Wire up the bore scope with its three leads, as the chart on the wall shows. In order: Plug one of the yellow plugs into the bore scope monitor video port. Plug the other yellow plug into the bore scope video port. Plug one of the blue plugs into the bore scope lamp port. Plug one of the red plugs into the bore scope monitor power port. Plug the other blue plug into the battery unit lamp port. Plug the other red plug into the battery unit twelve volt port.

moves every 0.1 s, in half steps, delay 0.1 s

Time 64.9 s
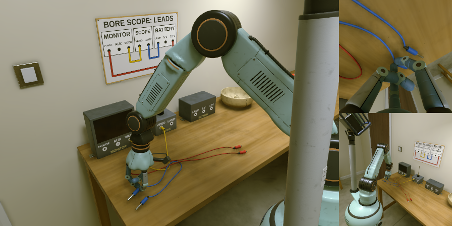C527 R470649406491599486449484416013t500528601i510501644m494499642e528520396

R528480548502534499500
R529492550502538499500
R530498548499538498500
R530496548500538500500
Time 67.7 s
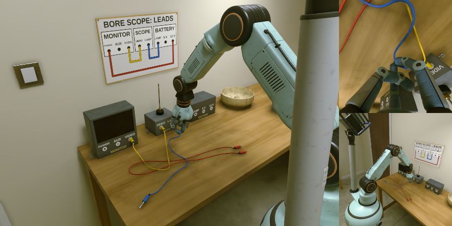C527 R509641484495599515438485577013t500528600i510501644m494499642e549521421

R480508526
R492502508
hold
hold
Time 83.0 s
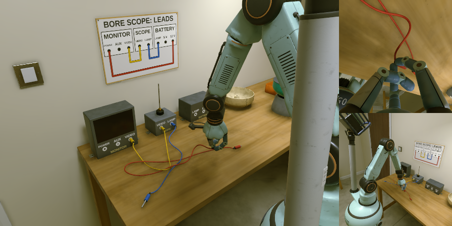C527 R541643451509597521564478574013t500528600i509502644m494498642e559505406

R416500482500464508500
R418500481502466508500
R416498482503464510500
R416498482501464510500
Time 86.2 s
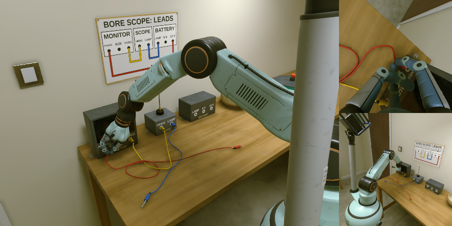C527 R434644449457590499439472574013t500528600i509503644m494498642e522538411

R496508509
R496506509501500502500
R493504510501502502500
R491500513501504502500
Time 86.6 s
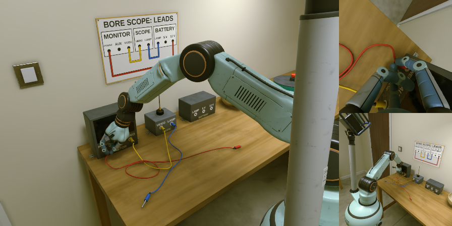C527 R433646451457590499439472574013t500528601i509502644m494498642e521541413

hold
hold
R497500505502502499500
hold
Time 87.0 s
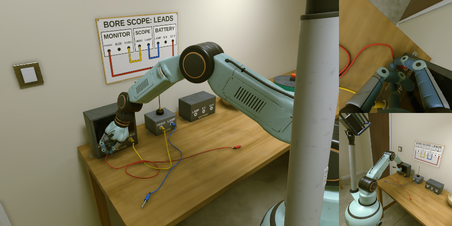C527 R432646452456590499440471575014t500528600i510499644m495495641e521542413

hold
R494500508501504502500
R489502513501508502500
R488502518501508502500t500500502
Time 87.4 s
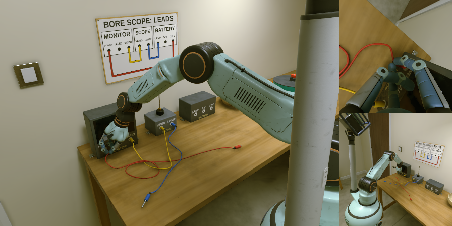C527 R432646453456590501442471576015t500528600i510498643m495494640e521542413

R487502520502506501500i487504496m514504493
R487502522502504501500
R485500521t500500499i487510498m513506495
Rt500499498
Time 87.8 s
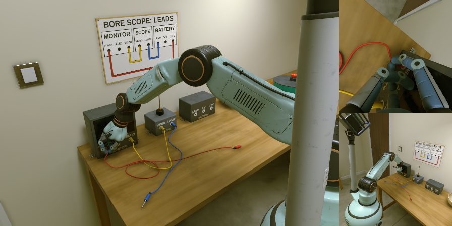C527 R430647455456590502444471578018t500528602i511493642m495492640e520544413

R491500513t500498497i486508496m515505493
R497500505
R505498495t500500499
R511496487t500501501
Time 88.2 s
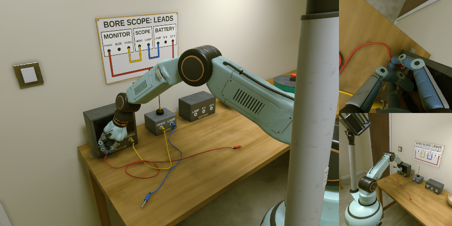C527 R430647455456590503444470578016t500526599i511493642m495492640e520544413

R514496482t500502502i486505495m516502491
R509498487t500501502i486500493m517498488
Rt500501502i486495491m516496488
Ri486492491m516497489
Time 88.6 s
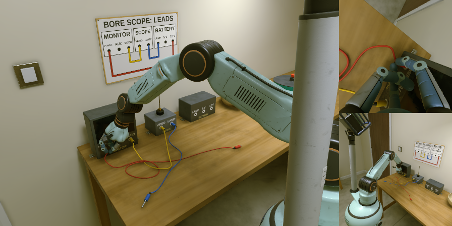C527 R432646452455589503445470578013t500528601i510503644m495498642e521540412

hold
Rt500500498i502501498m494504503
Ri507504499m491505502
Rm492505500
Ri508505499m491506501
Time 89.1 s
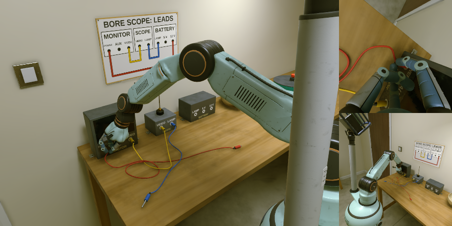C527 R432646452455589503445470578016t500528601i511504643m492499643e521540412

R500500500t500500501i508506502m492508503
Ri505505503m495507504
Rt500500502m499504503
Ri500501502
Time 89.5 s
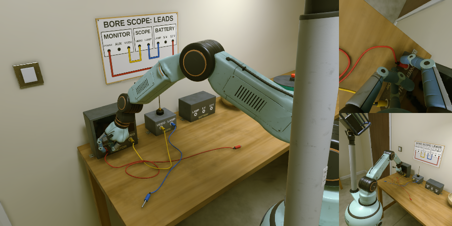C527 R432646452456590503445470578031t500528601i520510644m483507645e521540412

Rm501501501
hold
hold
R509482487
R519464472500496500500
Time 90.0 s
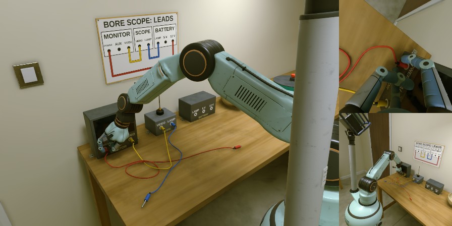C527 R433646452456590503445470578031t500528602i520511646m483510647e521540412

R528466465504484499500
R530480467506472498500
R527492472505466496500
R526498474507466496500
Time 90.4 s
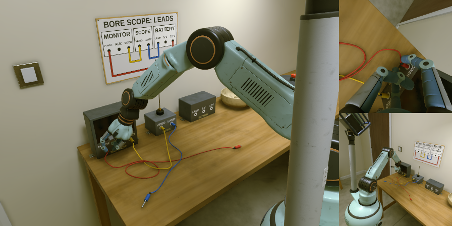C527 R439639445456590500434468568031t500528602i520511646m483510647e525531409

R524500475508464498500
R524498475508464498500
R524498475506466498500
R524500475505464496500
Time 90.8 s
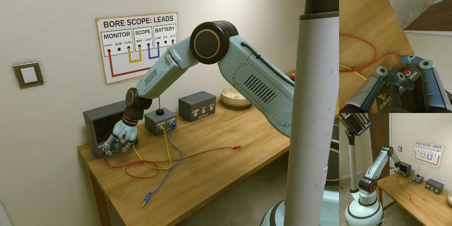C527 R444639439458590493418465545031t500528602i520511646m483510647e528527408

R523500477507464496500
R524500475508464498500
R524500475508466498500
R524500475508466498500
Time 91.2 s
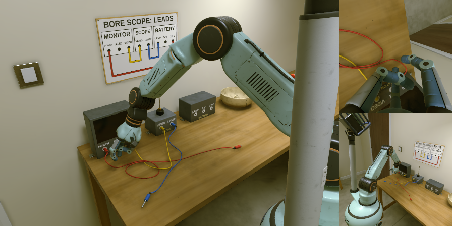C527 R449639433462592487408465520031t500528602i520511646m483510647e530525407

R524498475508464498500
R524500475507464496500
R524500475507466496500
R524500475508466498500
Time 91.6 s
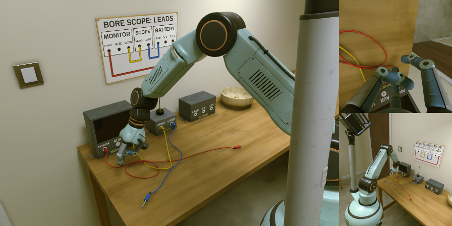C527 R456639427469593483406467489031t500528602i520511646m483510647e531521405

R524500475508464498500
R524500475506464498500
R522500475506466498500
R522498475507466496500
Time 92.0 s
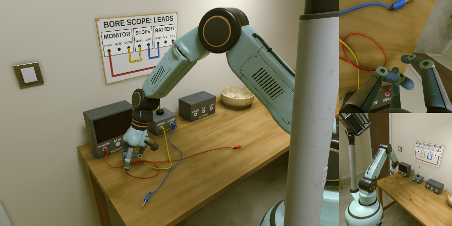C527 R460639422473594480412468466031t500528602i520511646m483510647e532520403

R524498473507464496500
R524500473508464498500
R524500475508464498500
R524498475508466498500
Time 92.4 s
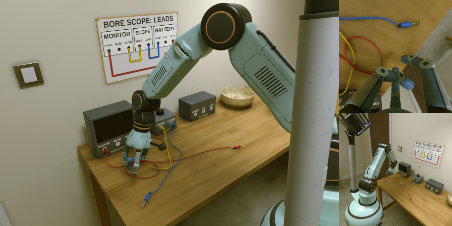C527 R466639416481596479424472442031t500528602i520511646m483510647e533517401

R524500473508466498500
R524500473508464498500
R524500475507464496500
R524500475507466496500
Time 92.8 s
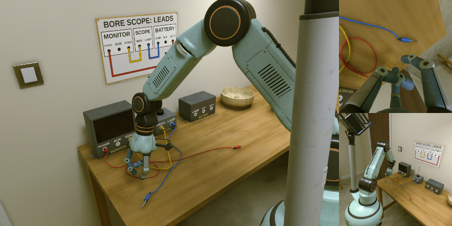C527 R471638410487597481442477422031t500528602i520511646m483510647e535515398

R524500473508466498500
R522498475508466498500
R519498478506470498500
R516500483504476499500
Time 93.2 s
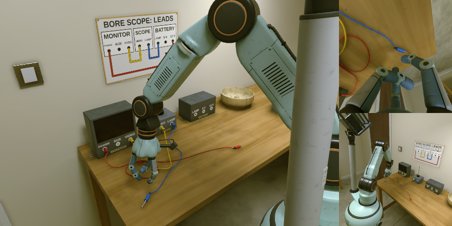C527 R477638405494598484464482408031t500528602i520511646m483510647e536512394

R509502489
R503500495502496499500
R500500500
hold
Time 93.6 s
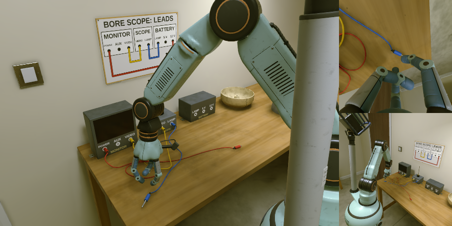C527 R478638403495599485472484405031t500528602i520511646m483510647e536511393

R501506502
R501532502
R501558504
R501564504
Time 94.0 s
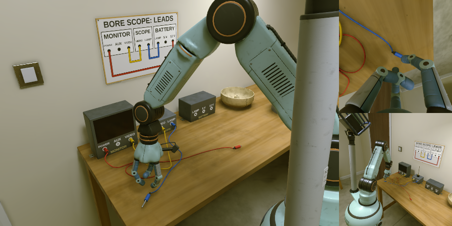C527 R479643403495599485472484405031t500528602i520511646m483510647e535512394

R501554504
R501538504
R501524502500500500500
R500510500
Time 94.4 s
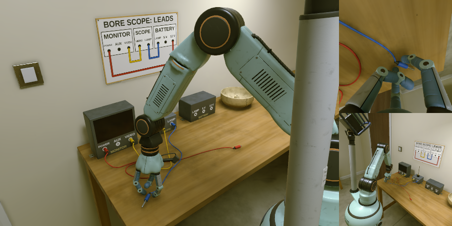C527 R479653404496599485472484405031t500528602i520511646m483510647e529519397

hold
hold
Ri492496500m508495500
Ri489494498m514492494
Ri488494497m515492493
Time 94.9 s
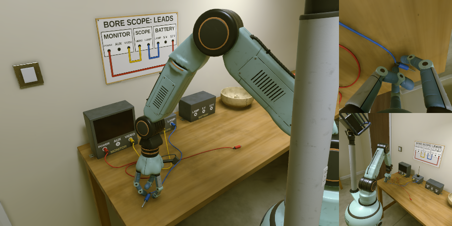C527 R479654404495599485472484405027t500528602i517510647m486508647e528520397

Ri487493495m516491490
Ri487493494m515492489
Ri486494493m515493489
Ri487497494m515496490
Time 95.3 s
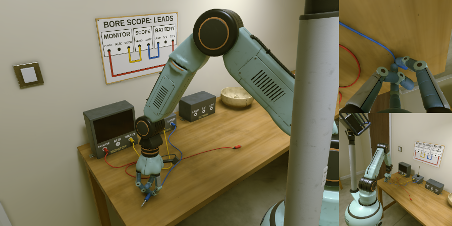C527 R479654404496599485472484405013t500528602i510502644m494499642e528520397

Rt500500498i488500495m515498490
hold
hold
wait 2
R501474502
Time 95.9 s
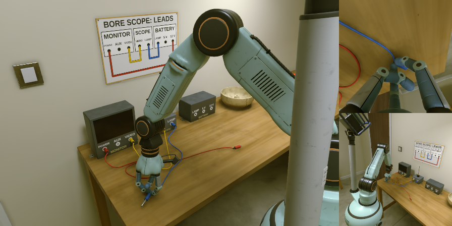C527 R479654404496599485472484405013t500528600i509501644m494498642e528520397

R504450507500504500500
R520450526502516499500
R534464547504528499500
R541482557504536499500
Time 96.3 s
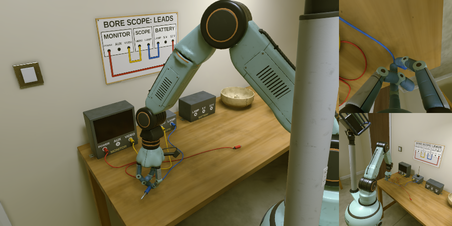C527 R481646407495599486466485407013t500528600i509501644m494498642e533515396

R544494560504538501500
R542498561506538500500
R541498559506538498500
R541496559506536500500
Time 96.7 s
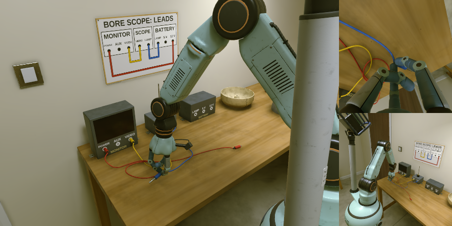C527 R490644420491599491442488420013t500528600i509501644m494498642e541511400

R544496560506538500500
R544498560504538499500
R542498561504538499500
R540498562506538500500
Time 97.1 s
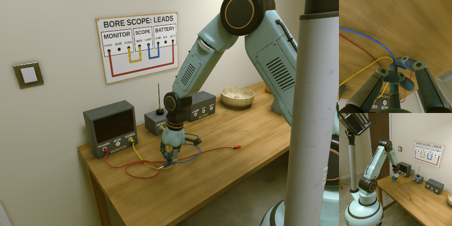C527 R499643433489599497421490439013t500528600i509501644m494498642e546510403

R542498561506538500500
R543498559506536498500
R542496561506538498500
R542496561506538500500
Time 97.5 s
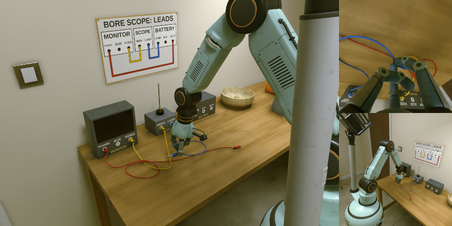C527 R509643448490599505406492467013t500528601i509502644m494498642e551509408

R542498561506538500500
R542498561506538500500
R541498559506538500500
R541498559506538498500
